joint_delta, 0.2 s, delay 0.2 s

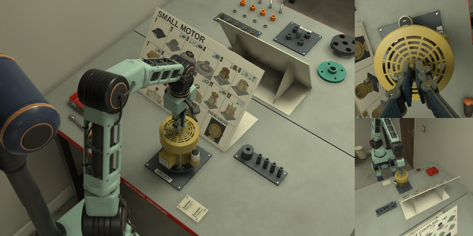R joints -43 22 -30 107 14 54 92, 463 139 221, 1 0 -100, -100 -7 -1, 7. Torso joints 429. Base. Camera -235 -498 1458, 45 42 -78, 69 -72 1

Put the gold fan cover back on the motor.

R502504501503501496498493 T498 B500500500
